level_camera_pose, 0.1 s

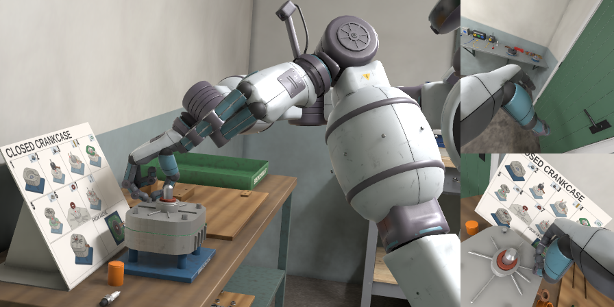R -157 399 1601, 0 100 0, -100 0 4, 0, tips 22 45 133, 27 68 136, 9 56 79. L -34 150 998, -78 61 14, 14 -4 99, 68, tips 21 2 153, 21 -118 155, 9 -54 93. Base. Camera 1380, 1 17 99, 100 -7 0
R461600650500600500400500504000t500500500i500500500m500500500 L492537500422561514514496599068t500500500i500500500m500500500 B500500500

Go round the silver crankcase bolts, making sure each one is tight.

Rt506515492i503486491 L491538500422561514514496599068t500499500
